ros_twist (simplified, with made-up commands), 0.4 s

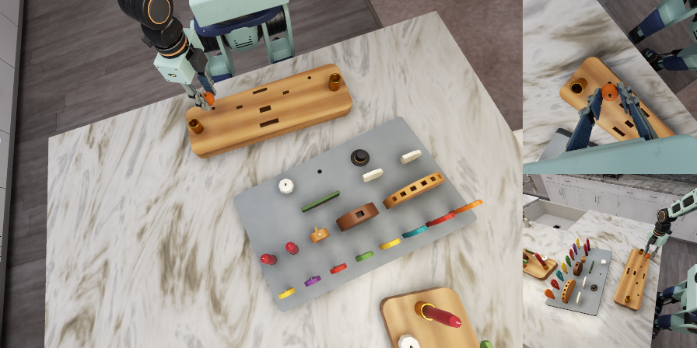R 355 -103 95, 0 1 -100, -90 43 0, 35. Camera 811 76 700, -33 -11 -94, 16 97 -17

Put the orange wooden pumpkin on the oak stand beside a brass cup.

twist: {linear: {x: -0.006, y: -0.004, z: -0.008}, angular: {x: 0.00, y: 0.00, z: 0.00}}
gripper: {position: 0.026}
